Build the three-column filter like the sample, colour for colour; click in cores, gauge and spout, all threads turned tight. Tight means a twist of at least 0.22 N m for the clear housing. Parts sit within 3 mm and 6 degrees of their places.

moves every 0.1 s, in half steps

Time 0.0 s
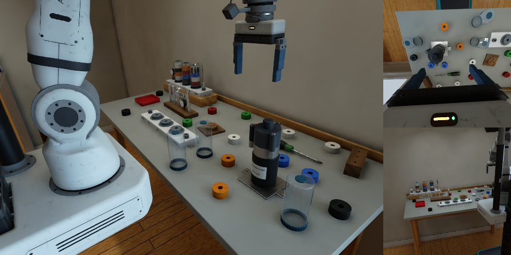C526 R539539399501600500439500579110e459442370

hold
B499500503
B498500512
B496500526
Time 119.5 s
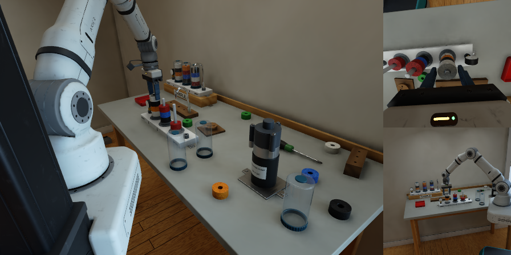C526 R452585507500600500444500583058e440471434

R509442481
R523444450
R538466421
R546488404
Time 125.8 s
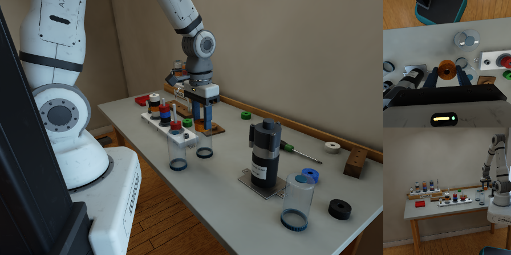C526 R502577413501600500444501583044e455445381

R438488590
R439492592
R447494595
R453494599
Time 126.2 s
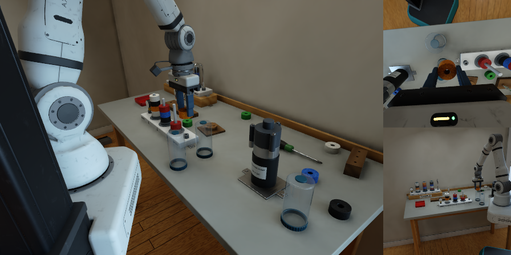C526 R489574432501600500444500583044e450445387

R455492602
R455494602
R455496600
R456498601
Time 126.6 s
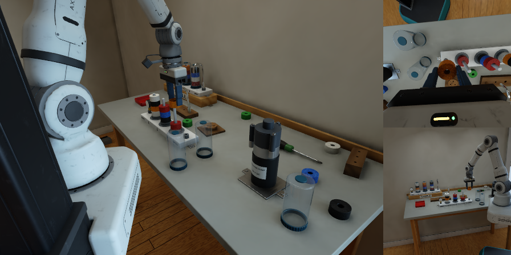C526 R480573454500600500444500583044e448448397

R456498601500500500500
R455500602
R456502601
R458504596
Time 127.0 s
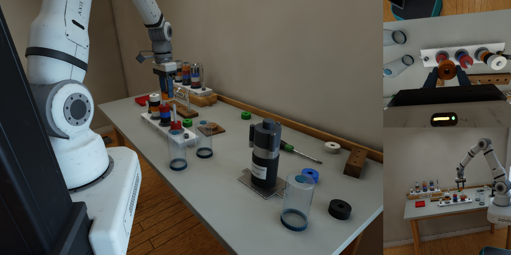C526 R470572475501600499444501583044e446453410

R466512575
R477516550
R488512527
R495506513
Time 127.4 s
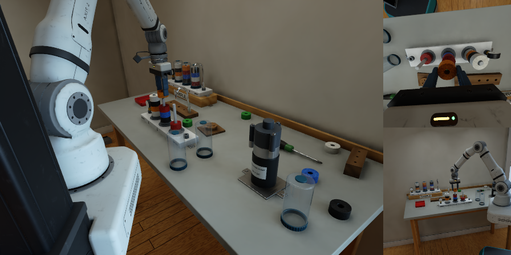C526 R465575487500600500444501583044e445458418

hold
R498500501
R500500500
hold
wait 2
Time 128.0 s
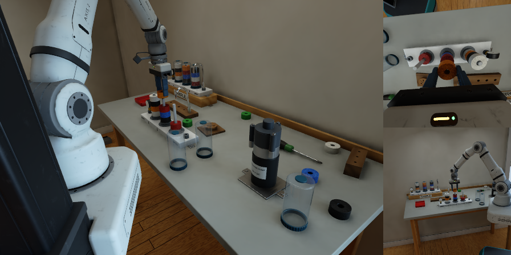C526 R465575488500600500444500583044e445458419

R500508500
R500520500
R500530500
R500534500
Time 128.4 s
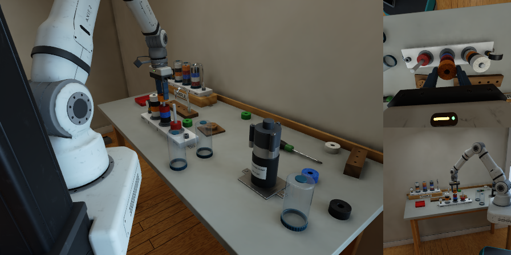C526 R465581488500600500444500583044e446461421

R500534500
R502530499
R502520499
R500506500
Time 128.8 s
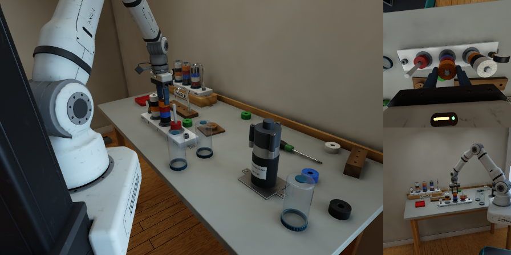C526 R465585488500600500444500583044e446462424

hold
hold
R500500500500500500510
R500500500500500500508
hold
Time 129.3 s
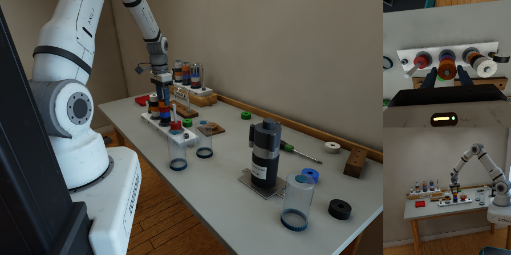C526 R465585488500600500444500583054e446462424

hold
R504482498500500500516
R509452496
R531440486502502499500
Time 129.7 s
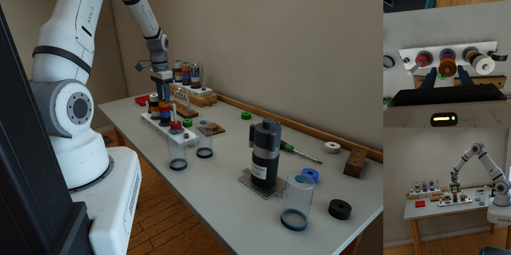C526 R466581488500600500444500583056e446460421

R564456473501504497500
R591482463501506497500
R599500461503504497500
R600512459503504497500
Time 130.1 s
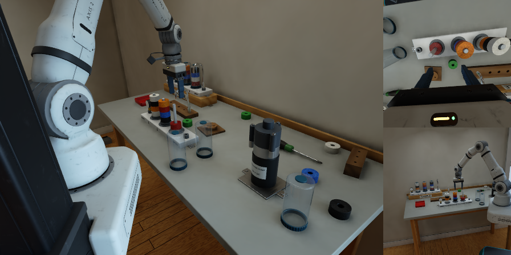C526 R482576481502600502447500585070e452458415

R600516459502504495500
R601518460502506495500
R599518461502506495500
R598518459502506495500
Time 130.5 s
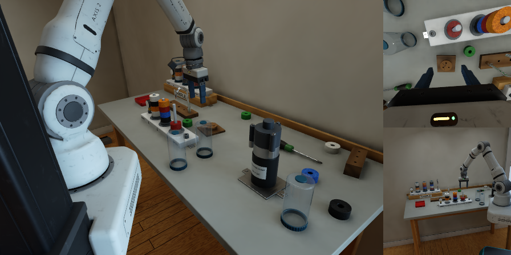C526 R503579472505600503450500587070e462459412

R598518459502504495500
R598518459502504495500
R598518459502504495500
R599518461502506495500
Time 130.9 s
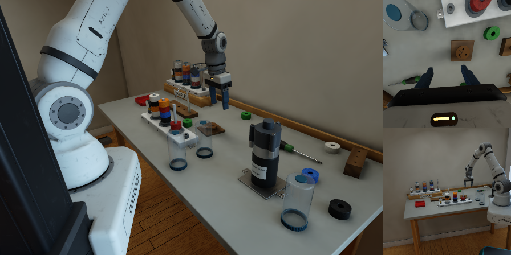C526 R525583464508600505453500588070e473463410

R598518459502506495500
R600518459502504495500
R600518459502504495500
R599518461502506495500
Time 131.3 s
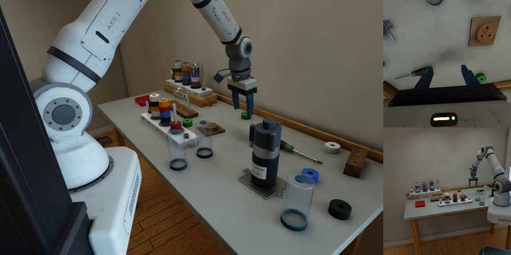C526 R546587455511599506456500590070e484469407

R599516461502506495500
R598516459502504495500
R598518459502504495500
R598518459502506495500
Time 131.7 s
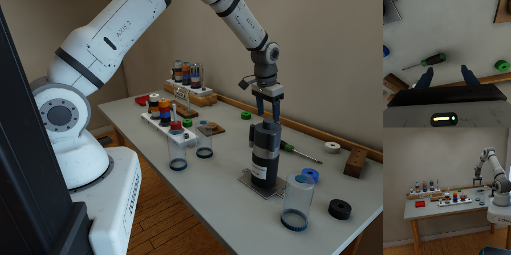C526 R567591446515599507459500591070e495477403

R599518461502506495500
R601518460502506495500
R600518459502504495500
R600518459502504495500
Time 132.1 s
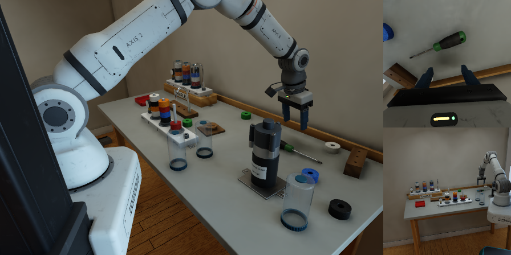C526 R588595438518598507463500593070e506488399

R598518459502506495500
R599520461502506495500
R597524462502504495500
R578532469
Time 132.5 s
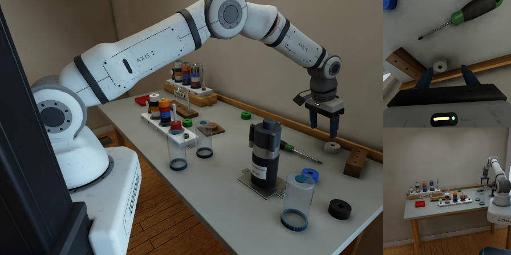C526 R609599429521597508466500594070e517505395

R544540482501502497500
R519534493
R505520497
R504510498
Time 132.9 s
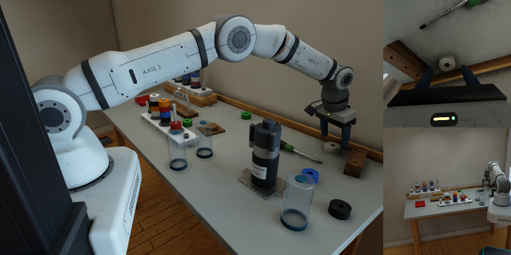C526 R615606427522597508467500594070e521515393

hold
hold
hold
hold
hold
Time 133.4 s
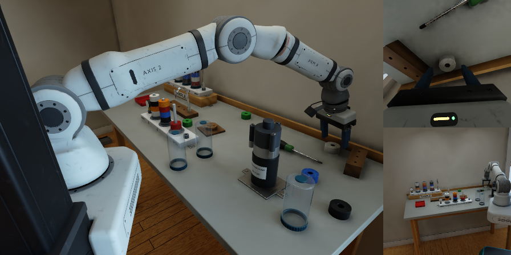C526 R616606426522597508467500594070e521515393

R498514501
R498526501
R498534501
R498528501
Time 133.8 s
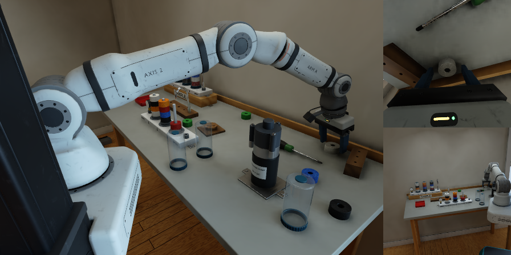C526 R615612427522597508467500594070e521518394

R500516500
R500506500
hold
R500498500499502498469
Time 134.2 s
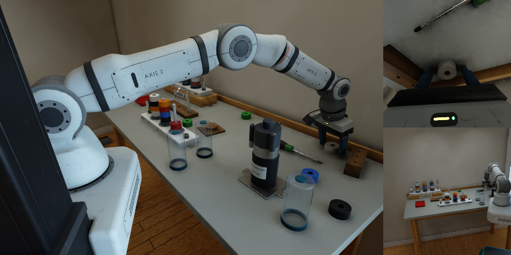C526 R615613427523597508467500594070e522519394

hold
R500500500500500500500
hold
hold
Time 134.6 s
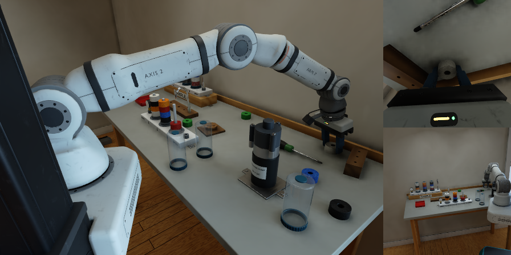C526 R615613427523597508468500595044e521519394

hold
hold
hold
R498464501
R495428503
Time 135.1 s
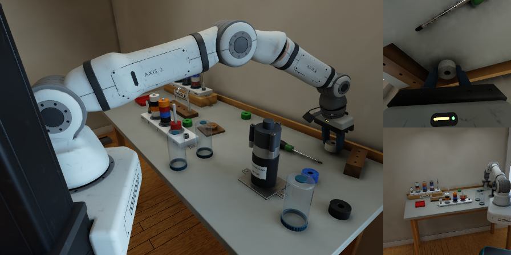C526 R615609427523597508468500595043e521517394

R477408508
R454418515
R425440523
R401464530
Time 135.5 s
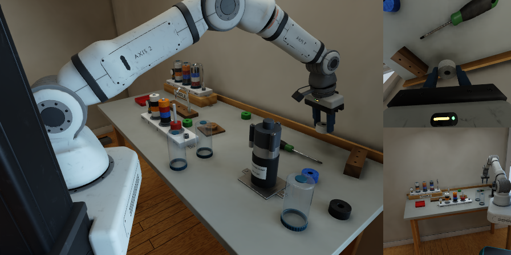C526 R603594430523597508468500595043e514498395

R393478531
R392480532
R392480532
R392480532
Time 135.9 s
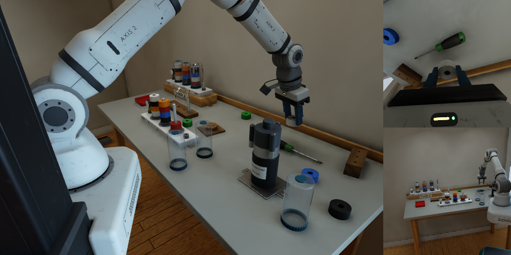C526 R580590437524597508467500595043e501480398

R393480531
R393478531
R393478531
R392480534
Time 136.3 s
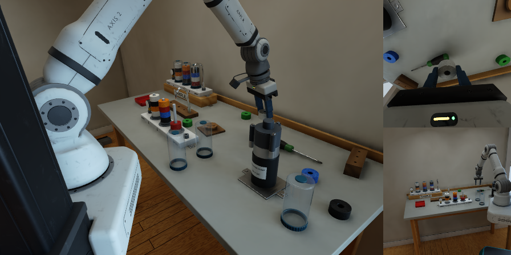C526 R557585444523597508467500595043e488468400

R392480534
R394480533
R393480531
R393480531
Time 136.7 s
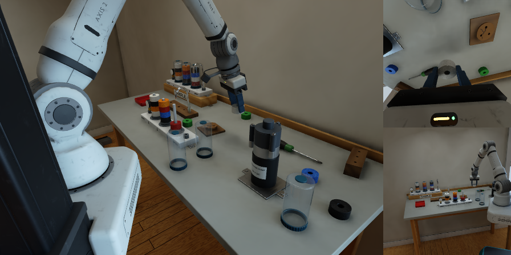C526 R535581451523597508467500595043e474460402

R394480533
R394480533
R393480531
R392480532
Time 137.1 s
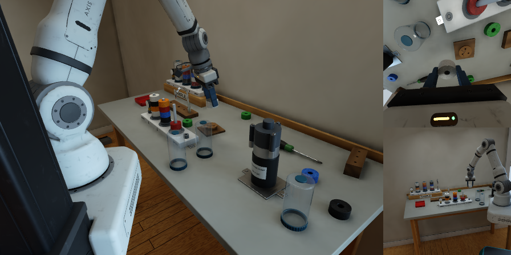C526 R512577458523597508468500595043e461454402

R392478534
R394480533
R394484533
R398492531
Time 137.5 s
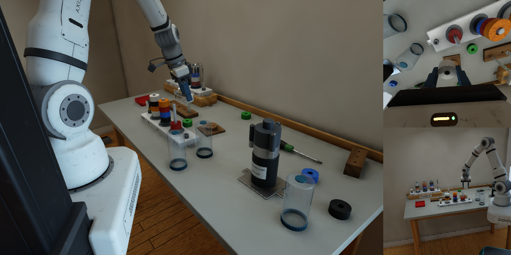C526 R489573466523597508467500595043e449450402

R419502524
R444514517
R469514510
R485508505
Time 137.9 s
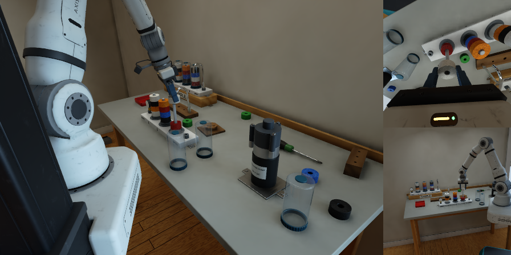C526 R478575469523597508467500595043e444450404

hold
hold
hold
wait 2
R501506502
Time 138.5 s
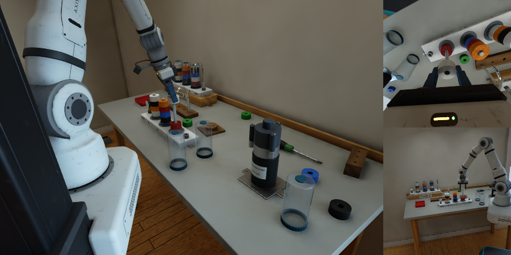C526 R478575469523597508467500595043e444450405

R501514502
R500518500
R499518498
R499512498
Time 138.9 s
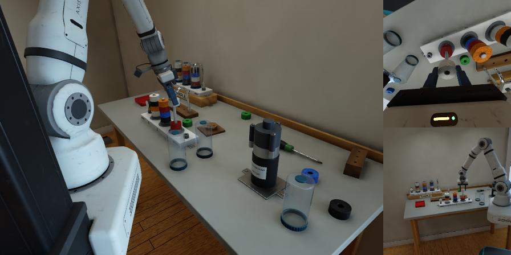C526 R478579469523597508467500595043e444451407

hold
hold
hold
R500524500
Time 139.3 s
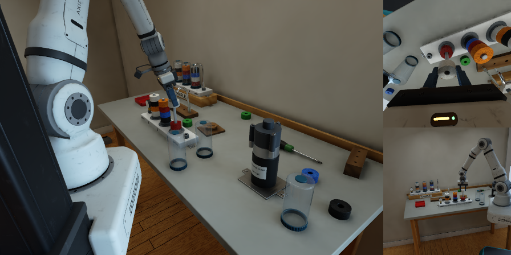C526 R478581469523597508467499595043e445452409

R501550502
R501568502
R500568500
R500554500
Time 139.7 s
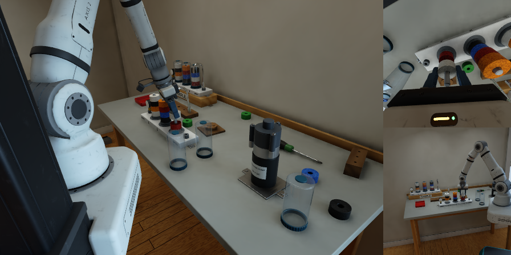C526 R478594469523597508467500595043e448457416

R500538500
R500518500
hold
hold
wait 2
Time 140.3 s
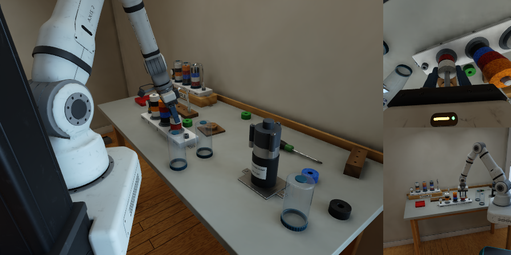C526 R478597469523597508467500595043e449460420

R500500500499502498510
R500500500499502498509
R500500500500500500500
hold
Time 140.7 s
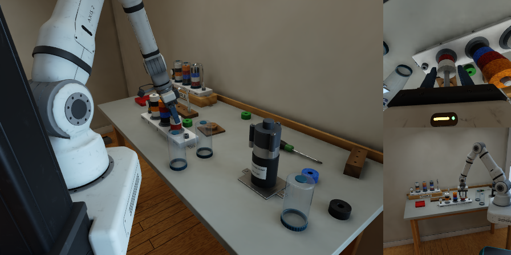C526 R478597469523597508468500595052e449460420

R501482497
R499450498
R503418497500500500517
R510402493498498501500
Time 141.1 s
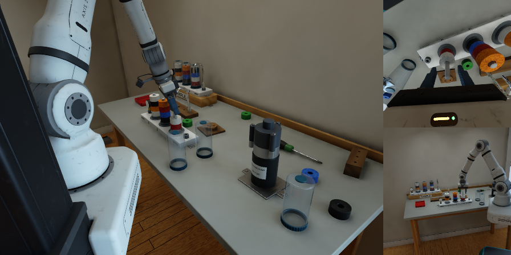C526 R478585469523597508468500595052e447455413

R529410478499496503500
R554436460498492505500
R573462444498488505500
R582478438498488505500
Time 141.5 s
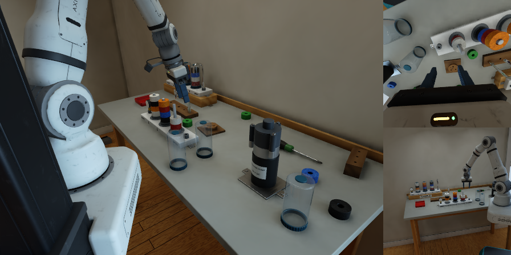C526 R490573460519598508461500592055e448448399

R583484436497488503500
R585486435497486503500
R585486435498486505500
R585486435496488506500
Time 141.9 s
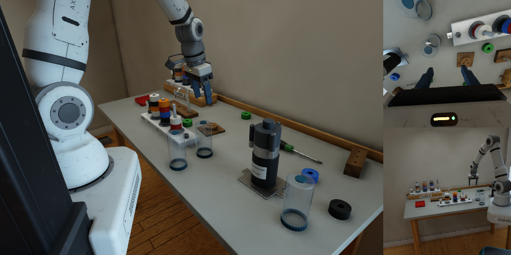C526 R511569444514599508452499588069e456447390

R585486435495488504500
R585486435497486503500
R585486435497486503500
R585486435495486504500
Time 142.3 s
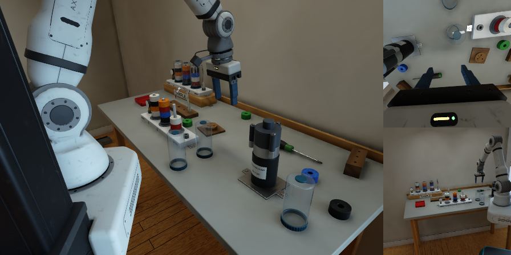C526 R529566430510599507444499583069e464449386

R585488435495488504500
R586488434495488504500
R586488434495488504500
R585490435496486502500
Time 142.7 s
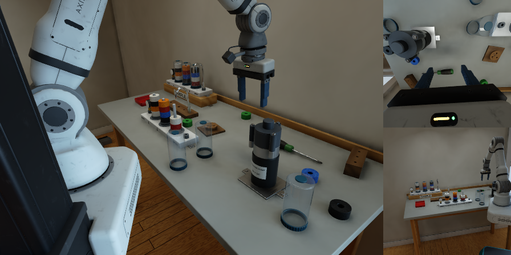C526 R545564417506600505437499578069e471451383

R583502436496486502500
R583516436495488504500
R584530437495488504500
R582538438495488503500
